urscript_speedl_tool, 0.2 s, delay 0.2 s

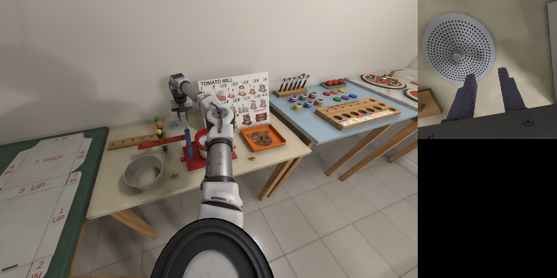R -150 505 660, -1 100 0, 97 1 24, 30. Camera 567, 0 71 70, 100 0 0

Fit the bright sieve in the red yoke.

speedl(in_tool([0.046, -0.066, 0.002, 0.00, 0.00, 0.00]), a=5)
rq_move(185)
